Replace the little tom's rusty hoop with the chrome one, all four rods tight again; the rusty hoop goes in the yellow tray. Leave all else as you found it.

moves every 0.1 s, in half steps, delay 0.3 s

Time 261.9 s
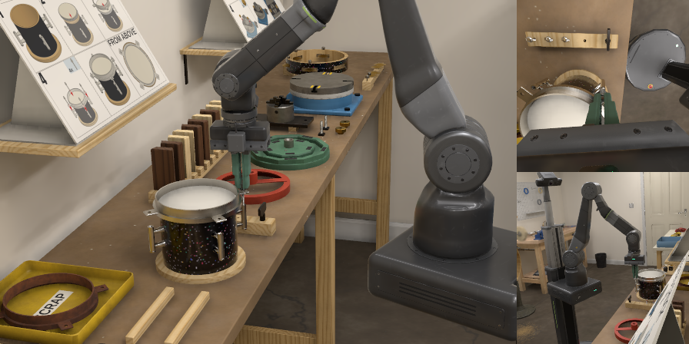C521 R488660648500600500596500472004e545533622

hold
R503498500500504500500
hold
R503500500
R503500500500492500500
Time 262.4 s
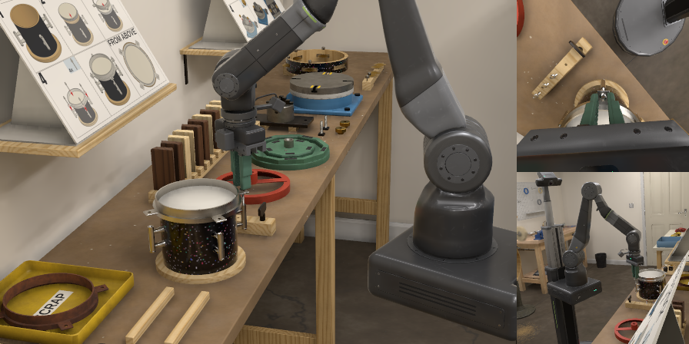C521 R488660648500600500558500418014e545533622

R503500500500456500500
R503498500500416500500
R502498499500398500500
R502500499500394500500
R501500502500394500500
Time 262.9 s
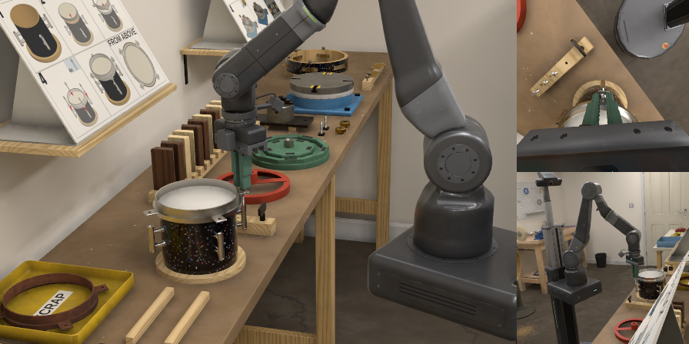C521 R488660648500600500568500426010e545533622

R501498502500394500500
R503498500498394501500
R502500499498394501500
R502500499500396500500
R500498500500396500500
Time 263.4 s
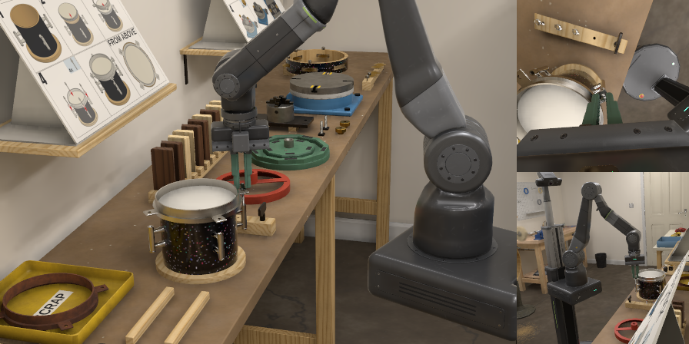C521 R488660648500600500599500514010e545533622

R503498500500394500500
R503500500500394500500
R503500500500394500500
R501498502500394500500
R503498500500394500500
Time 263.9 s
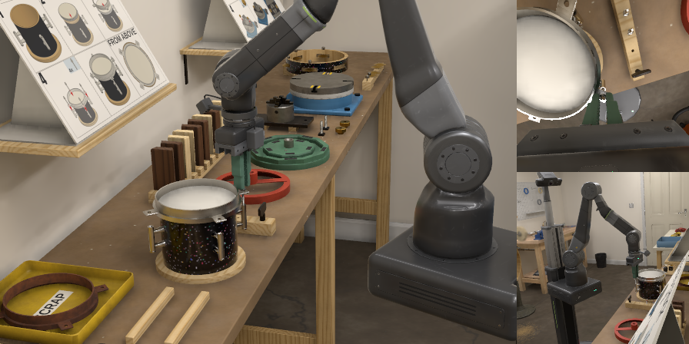C521 R488660648500600500543500590010e545533622

R502498499500394500500
R502500499500396500500
R503500500500396500500
R503498500500394500500
R501498502498394501500
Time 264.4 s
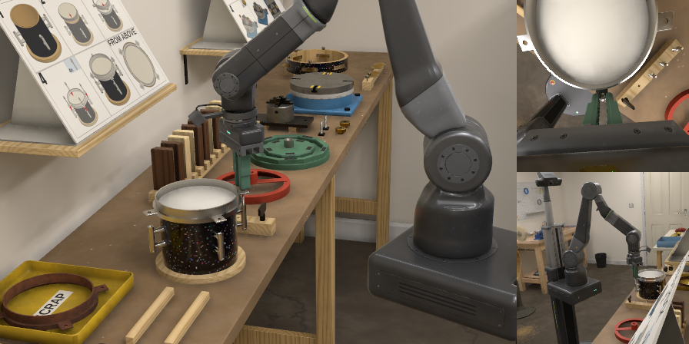C521 R488660648500600500449500586010e545533622

R500498500498394501500
R503500500501394502500
R503500500501394502500
R503498500500402500500
R500498500500438500500
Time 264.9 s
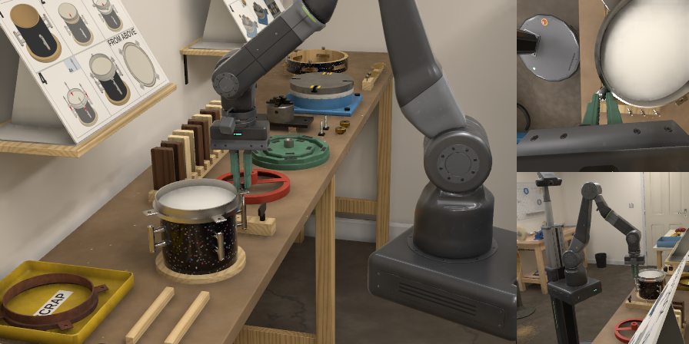C521 R488660648500600499400500506010e545533622

hold
hold
R503500500500500500490
hold
hold
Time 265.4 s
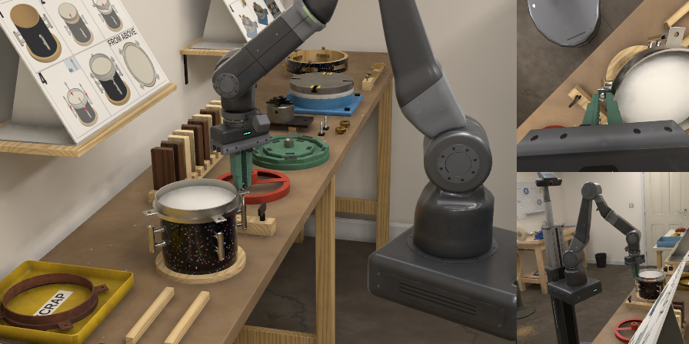C521 R488660648500600500418500442010e545533622

hold
hold
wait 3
R503498500500544500500
R503498500500588500500
R503498500500604500500
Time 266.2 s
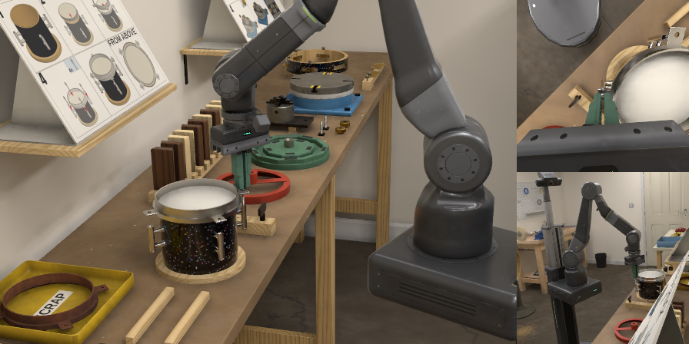C521 R488660648500600500418500442004e545533622

R503498500500604500500
R502498499500606500500
R502498499500606500500
R502498499500606500500
R502498499500606500500
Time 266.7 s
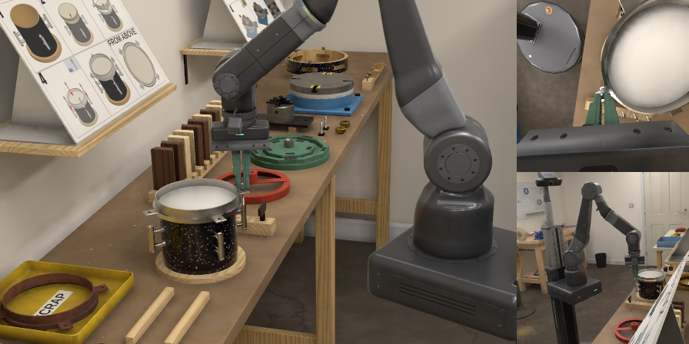C521 R488660648500600500400500509004e545533622

R500498500500606500500
R500498500500606500500
R500498500500606500500
R500498500501604502500
R501498502501604502500
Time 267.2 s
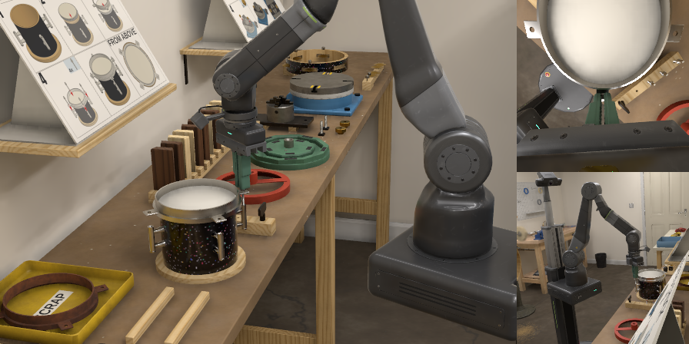C521 R488660648500600500452500588004e545533622

R501498502500606500500
R501498502498606501500
R501498502500606500500
R501498502500606500500
R501498502501606502500
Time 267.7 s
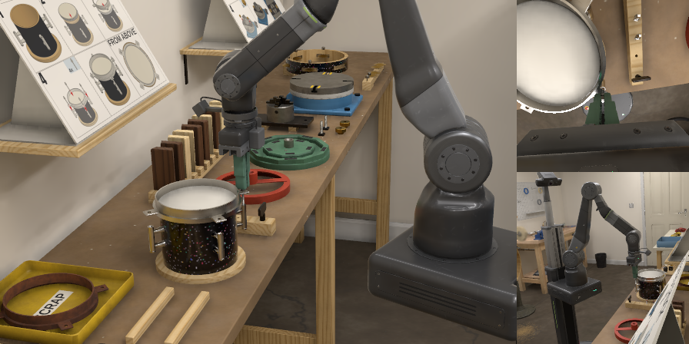C521 R488660648500600500546500589004e545533622

R501498502501606502500
R501498502500606500500
R501498502500606500500
R501498502500606500500
R501498502500604500500
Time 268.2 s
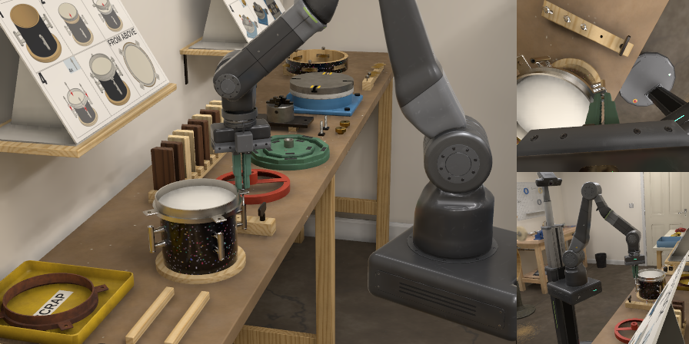C521 R488660648500600500599500511004e545533622

R501498502501598502510
R501498502501562502506
R501498502500522500500
hold
R503500500500500500500
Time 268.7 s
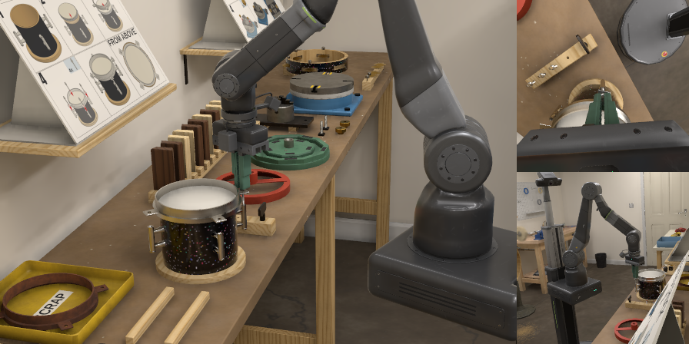C521 R488660648500600500566500425004e545533622

hold
hold
hold
R503498500500492500500
R503498500500456500500
R503500500500418500500
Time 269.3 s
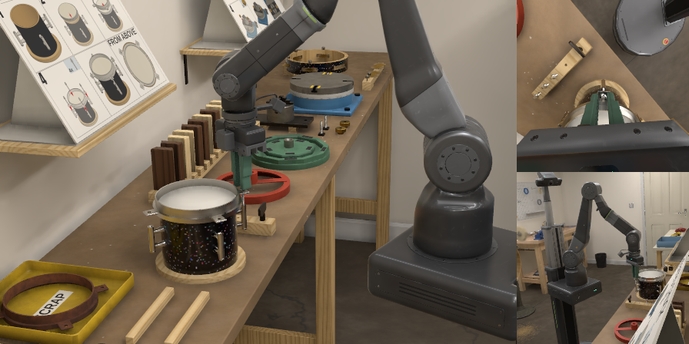C521 R488660648500600500558500418010e545533622

R502500499500398500500
R502498499500394500500
R502498499500394500500
R503500500500396500500
R501500502500396500500
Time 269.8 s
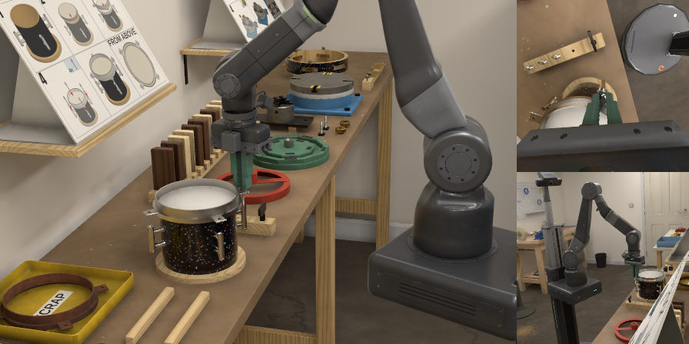C521 R488660648500600500590500457010e545533622

R501498502500394500500
R502498499500394500500
R502498499500394500500
R503500500500394500500
R501500502500394500500
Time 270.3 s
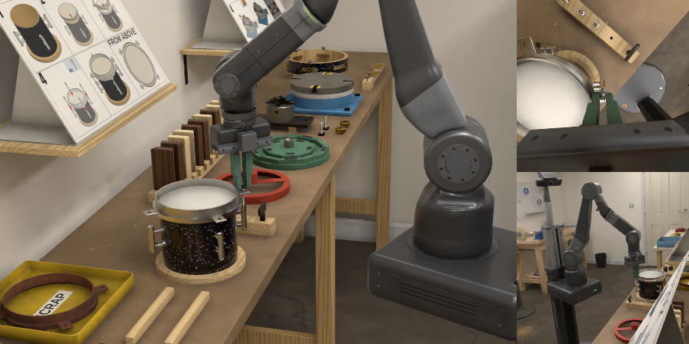C521 R488660648500600500586500551010e545533622

R503500500500394500500
R503498500500394500500
R503498500500396500500
R500498500500396500500
R502500499500394500500
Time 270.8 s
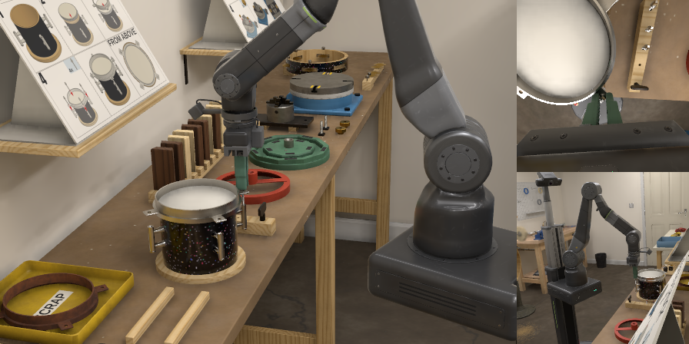C521 R488660648500600500505500600010e545533622

R503500500500394500500
R503498500500394500500
R501498502500394500500
R502498499500394500500
R502500499500394500500
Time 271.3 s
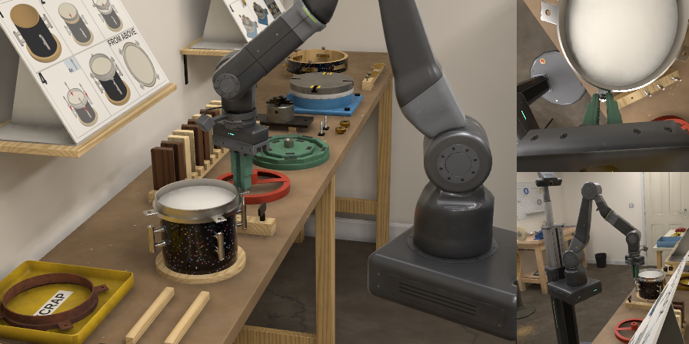C521 R488660648500600500420500560010e545533622

R503500500500394500500
R503500500500402500500
R503498500500438500500
hold
hold
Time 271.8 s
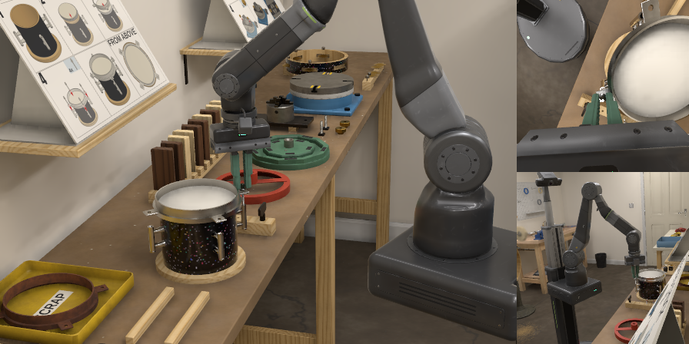C521 R488660648501600500406501466010e545534622

R501500502498500501490
hold
hold
R502498499
hold
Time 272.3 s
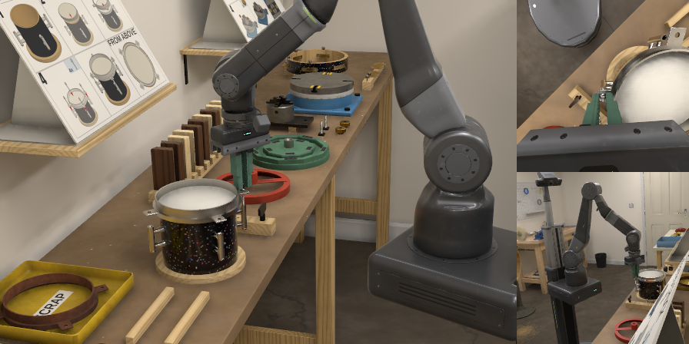C521 R488660648500600500419500442010e545533622

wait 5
R504498499
hold
hold
R504498499500544500500
R504498499500588500500
R504498499500606500500
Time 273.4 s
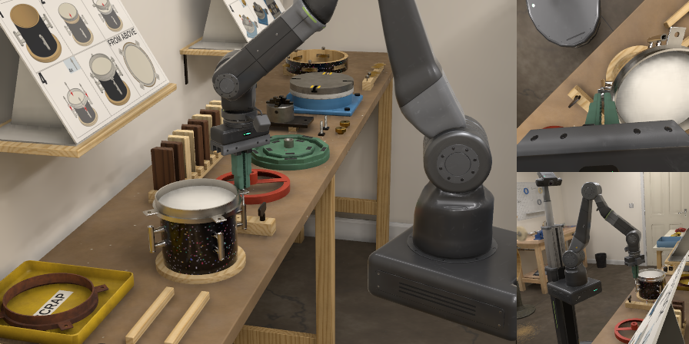C521 R488660648500600500418500442004e545533622

R503498497500606500500
R503498497500606500500
R503498497499606498500
R503498497499608498500
R502498499500608500500
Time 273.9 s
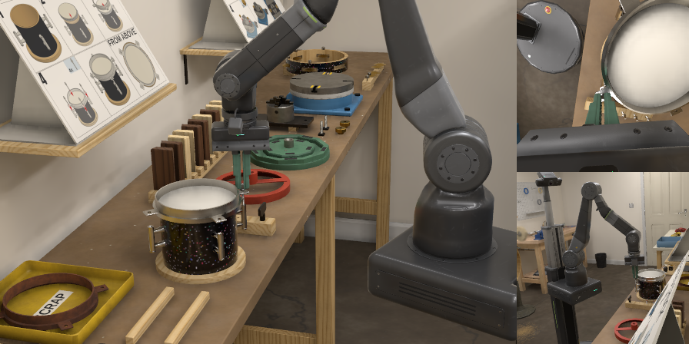C521 R488660648500600500400500508004e545533622

R502498499500606500500
R502498499500606500500
R502498499500606500500
R502498499500606500500
R502498499500606500500
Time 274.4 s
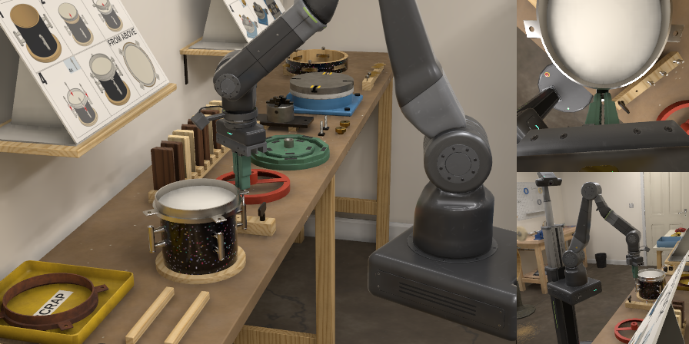C521 R488660648500600500452500588004e545533622

R502498499500606500500
R502498499500606500500
R501498502500604500500
R501498502500604500500
R501498502501606502500
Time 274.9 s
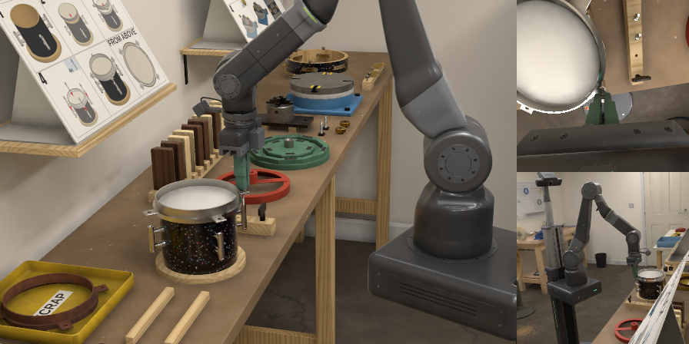C521 R488660648500600500547500588004e545533622

R503498500501606502500
R503498500500606500500
R503498500500606500500
R503498500500606500500
R503498500500606500500
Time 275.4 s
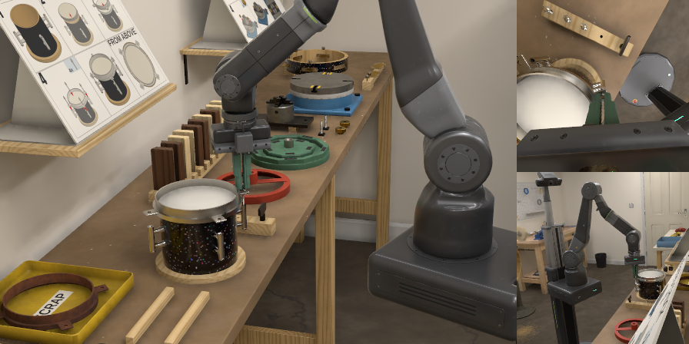C521 R488660648500600500599500511004e545533622

R504498502500598500510
R504498502500562500506
hold
R503498500
R502498499501492502500
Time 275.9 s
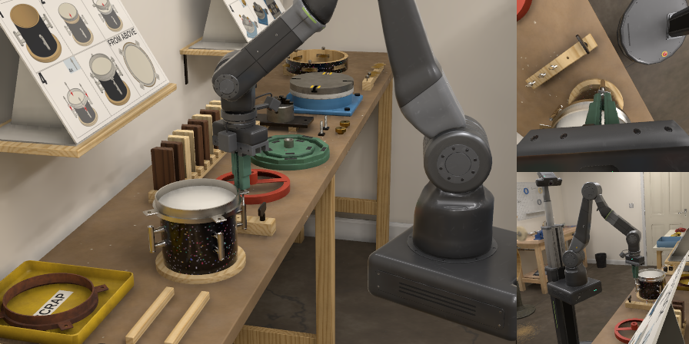C521 R488660648500600500566500425004e545533622

R502498499501456502500
R503498500500418500500
R501500502500398500500
R500500500500394500500
R502498499500394500500
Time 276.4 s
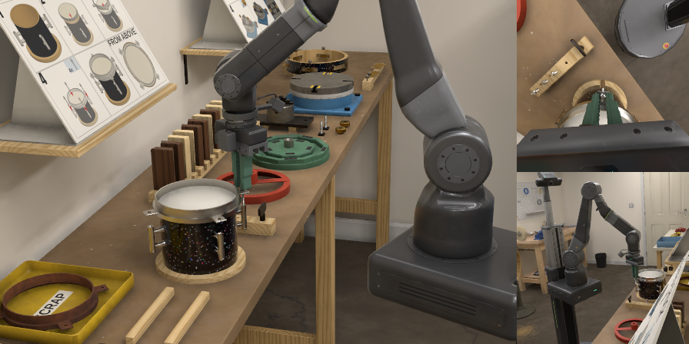C521 R488660648500600500568500427010e545533622

R503498500500396500500
R503500500500396500500
R501500502500394500500
R502498499500394500500
R502498499500394500500
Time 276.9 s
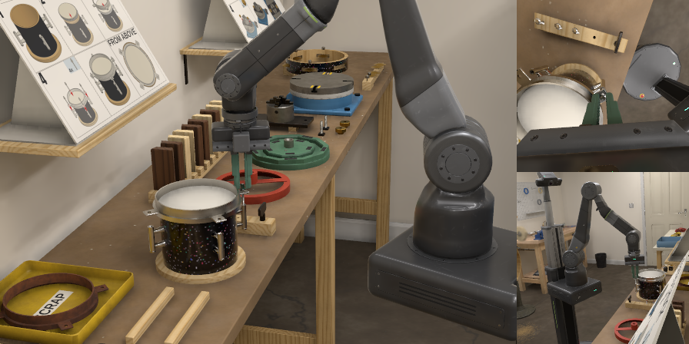C521 R488660648500600500599500514010e545533622

R503498500500394500500
R501500502500394500500
R501500502500394500500
R502500499500394500500
R502498499500396500500
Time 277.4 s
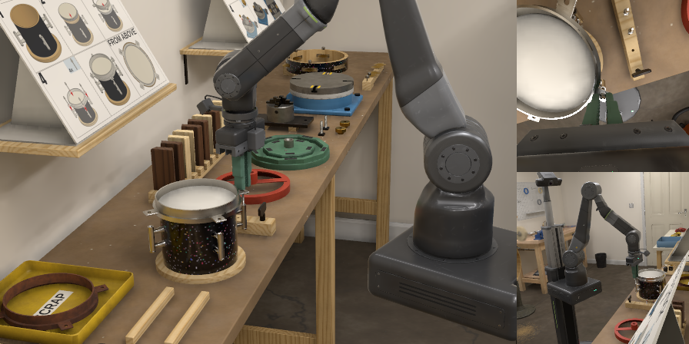C521 R488660648500600500543500590010e545533622

R503498500500396500500
R503498500500394500500
R503500500500394500500
R503500500500394500500
R503498500500394500500
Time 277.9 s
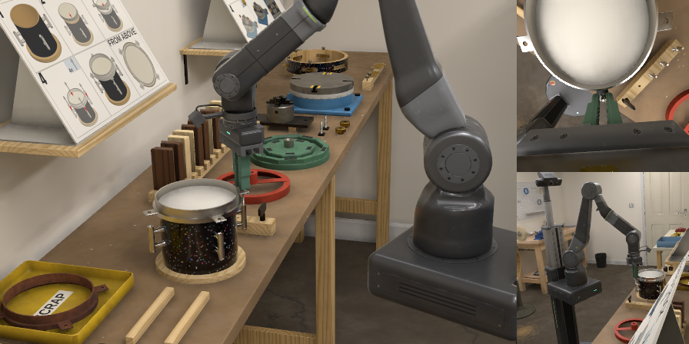C521 R488660648500600500449500586010e545533622

R502498499500394500500
R500498500498394501500
R501500502498394501500
R503500500501402502500
R503500500501438502500
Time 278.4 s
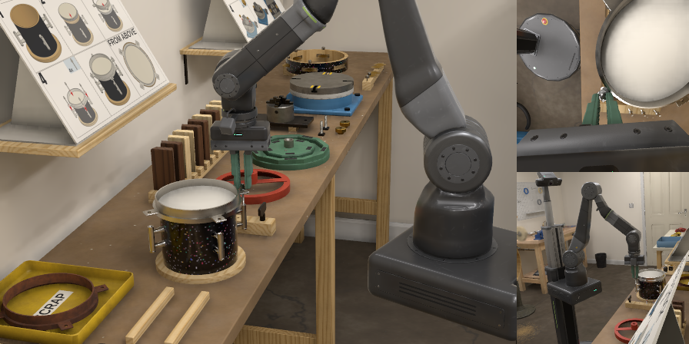C521 R488660648501600500400501505010e545533622

hold
hold
R502498499500500500490
hold
hold
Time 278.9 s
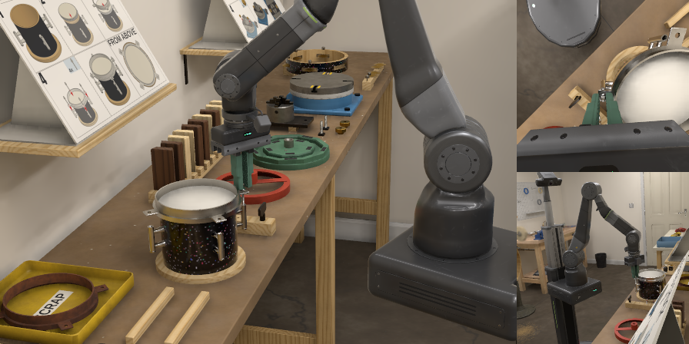C521 R488660648500600500418500442010e545533622

hold
hold
hold
R501498502500544500500
R501498502500588500500
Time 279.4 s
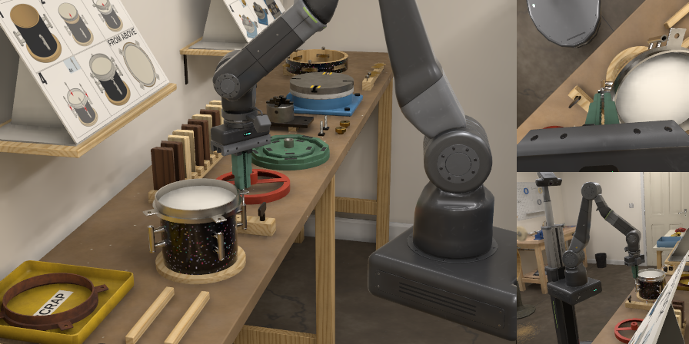C521 R488660648500600500419500442004e545533622

R503498500500604500500
R503498500500606500500
R503498500500606500500
R503498500500606500500
R503498500500606500500
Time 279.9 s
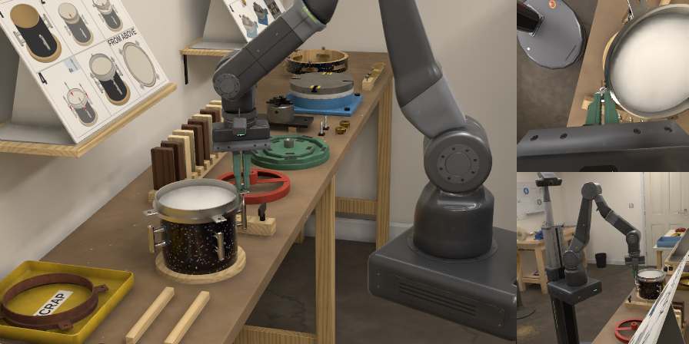C521 R488660648500600500400500499004e545533622

R504498502500606500500
R504498502500604500500
R504498502500604500500
R503498500500606500500
R504498499500606500500
